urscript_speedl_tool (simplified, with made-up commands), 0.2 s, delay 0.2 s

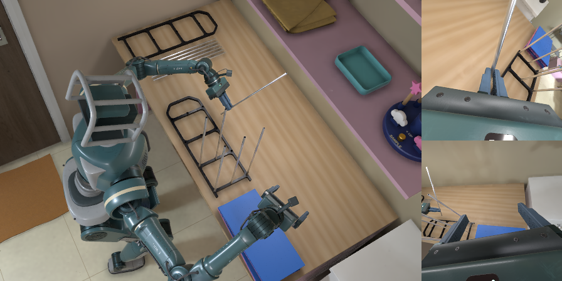R 356 1282 516, 58 57 58, 71 0 -71, 110. L 213 1610 1082, 57 60 -57, -51 -29 -81, 7. Base. Camera 1728, 7 87 49, 100 -8 0

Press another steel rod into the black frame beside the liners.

right: speedl(in_tool([0.000, 0.000, 0.000, 0.00, 0.00, 0.00]), a=5)
right: rq_move(0)
left: speedl(in_tool([-0.018, 0.179, 0.132, -0.48, 0.57, 0.68]), a=5)
left: rq_move(255)
set_base([0.000, 0.000, 0.00])
